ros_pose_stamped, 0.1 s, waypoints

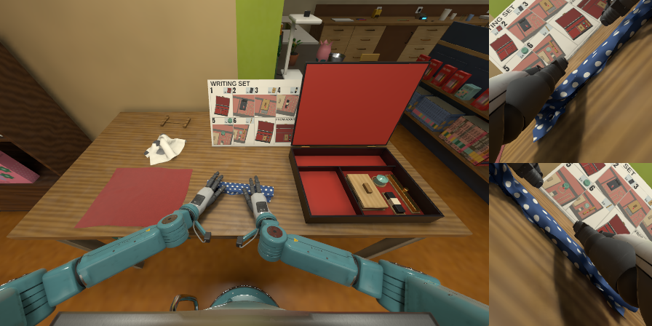R 444 -42 774, 41 3 -91, 91 7 41, 30, tips 55 104 74, 26 143 97, 4 153 102. L 465 127 775, 39 -12 -91, -87 27 -41, 30, tips 56 -104 74, 27 -143 97, 4 -154 102. Base. Head 0 49. Camera 146 0 1363, 66 0 -75, 0 -100 0
right_pose: {position: {x: 0.4442, y: -0.0422, z: 0.7738}, orientation: {x: 0.663, y: 0.719, z: 0.152, w: 0.141}}
right_gripper: {position: 0.0297}
right_thumb: {thumb_x: 0.0555, thumb_y: 0.1035, thumb_z: 0.0742}
right_index: {index_x: 0.0264, index_y: 0.1435, index_z: 0.0971}
right_middle: {middle_x: 0.0045, middle_y: 0.1529, middle_z: 0.1020}
left_pose: {position: {x: 0.4651, y: 0.1269, z: 0.7750}, orientation: {x: -0.579, y: 0.788, z: -0.168, w: 0.125}}
left_gripper: {position: 0.0295}
left_thumb: {thumb_x: 0.0559, thumb_y: -0.1038, thumb_z: 0.0742}
left_index: {index_x: 0.0270, index_y: -0.1431, index_z: 0.0966}
left_middle: {middle_x: 0.0045, middle_y: -0.1536, middle_z: 0.1019}
base: {forward: 0.0000, left: 0.0000, turn_left: 0.000}
head: {pan: 0.001, tilt: 0.849}

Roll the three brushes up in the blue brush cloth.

right_pose: {position: {x: 0.4453, y: -0.0416, z: 0.7584}, orientation: {x: 0.663, y: 0.719, z: 0.153, w: 0.141}}
right_gripper: {position: 0.0289}
right_thumb: {thumb_x: 0.0556, thumb_y: 0.1038, thumb_z: 0.0744}
right_index: {index_x: 0.0262, index_y: 0.1429, index_z: 0.0968}
right_middle: {middle_x: 0.0037, middle_y: 0.1531, middle_z: 0.1027}
left_pose: {position: {x: 0.4672, y: 0.1269, z: 0.7582}, orientation: {x: -0.584, y: 0.784, z: -0.167, w: 0.126}}
left_gripper: {position: 0.0284}
left_index: {index_x: 0.0271, index_y: -0.1438, index_z: 0.0972}
base: {forward: -0.0001, left: -0.0002, turn_left: 0.000}
head: {pan: -0.004, tilt: 0.848}
